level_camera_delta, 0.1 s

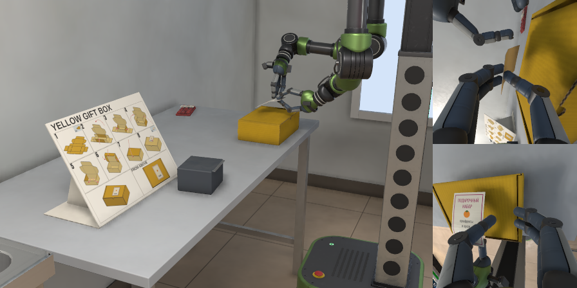R 249 489 2149, -17 96 -20, 41 25 88, 29, tips 0 -24 146, 12 23 147, -12 23 147. L 260 486 2048, -90 4 43, 4 100 -2, 0, tips 0 5 144, 12 -8 146, -12 -9 146. Base. Camera 632, 0 31 95, 100 0 0

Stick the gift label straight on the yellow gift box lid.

R489502485505500496501t500500500i500500500m500500500 L499512500495500490500t500494497i500505498m500503499
